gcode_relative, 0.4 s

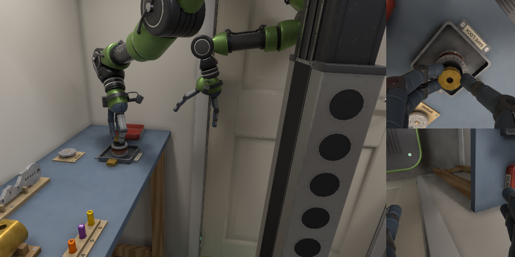R 202 -222 112, 34 0 -94, 94 0 34, 126, tips 0 -75 146, 12 74 147, -12 74 147. L 432 -77 69, 1 -1 -100, -61 80 -1, 20, tips 0 20 145, 12 -17 146, -12 -18 146. Base. Camera 139 626 385, 8 -93 -36, -99 -10 4

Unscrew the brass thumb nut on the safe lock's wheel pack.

T2 G91 G1 X-0.1 Y-1.3 Z-0.8 A0.2 B-0.2 C47.6 S5.7
